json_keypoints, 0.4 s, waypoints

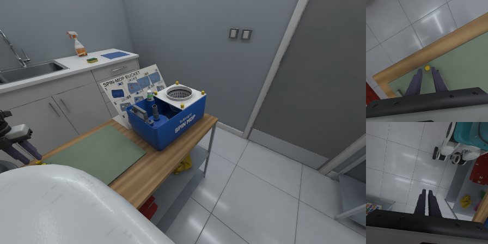R 362 -279 310, 0 2 -100, -7 100 2, 9. L 46 804 56, 0 0 -100, 92 -40 0, 32. Base. Head 34 40. Camera 140 48 568, 63 43 -65, 56 -83 0
{"right": {"points": [361.8, -281.2, 429.6, 362.6, -293.7, 309.4, 360.8, -265.1, 309.9]}, "left": {"points": [46.4, 803.7, 175.8, 69.7, 793.6, 55.8, 22.3, 814.1, 55.9]}, "base": [0.0, 0.0, 0.000], "head": [0.599, 0.701]}

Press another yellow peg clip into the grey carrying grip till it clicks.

{"right": {"points": [361.8, -281.2, 429.7, 362.6, -294.0, 309.5, 360.7, -264.7, 309.9]}, "left": {"points": [48.0, 803.8, 160.3, 71.3, 793.7, 40.2, 23.9, 814.1, 40.4]}, "base": [0.1, 0.0, 0.000]}
